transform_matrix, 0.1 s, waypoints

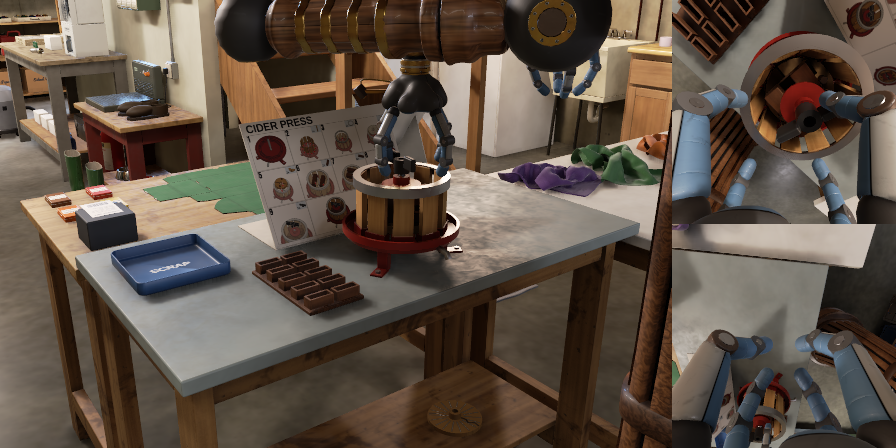R 498 -415 330, 0 0 -100, -71 70 0, 50, tips 0 -35 179, 35 0 179, 0 35 179, -35 0 179. L 550 12 223, -1 0 -100, 100 0 -1, 133, tips 0 75 179, 77 0 179, 0 -77 179, -77 0 179. Camera -432 1005 605, 73 -58 -35, -63 -78 -1
right matrix: -0.703 -0.711 -0.003 0.498 -0.711 0.703 0.003 -0.415 0.000 0.005 -1.000 0.330; gripper: 0.050; thumb: 0.000 -0.035 0.179; index: 0.035 0.000 0.179; middle: 0.000 0.035 0.179; ring: -0.035 0.000 0.179
left matrix: 0.002 1.000 -0.009 0.550 1.000 -0.002 -0.002 0.012 -0.002 -0.009 -1.000 0.223; gripper: 0.133; thumb: 0.000 0.075 0.179; index: 0.077 0.000 0.179; middle: 0.000 -0.077 0.179; ring: -0.077 0.000 0.179

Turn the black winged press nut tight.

right matrix: -0.710 -0.704 -0.001 0.497 -0.704 0.710 0.006 -0.415 -0.004 0.005 -1.000 0.330; index: 0.036 0.000 0.179; ring: -0.036 0.000 0.179
left matrix: 0.039 0.999 0.004 0.547 0.999 -0.039 -0.002 -0.013 -0.002 0.004 -1.000 0.223; gripper: 0.135; thumb: 0.000 0.076 0.179
